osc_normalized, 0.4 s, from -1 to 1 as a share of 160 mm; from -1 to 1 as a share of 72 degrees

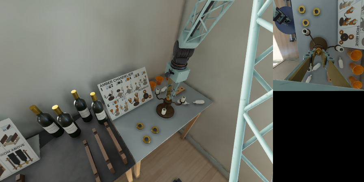R 677 164 194, 0 0 -100, 77 63 0, 26. Base. Camera 59 233 780, 69 20 -69, 28 -96 0

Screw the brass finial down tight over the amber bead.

[-0.002, -0.002, -0.002, 0.000, 0.000, -0.496, 0.82, 0.000, 0.000, 0.000]
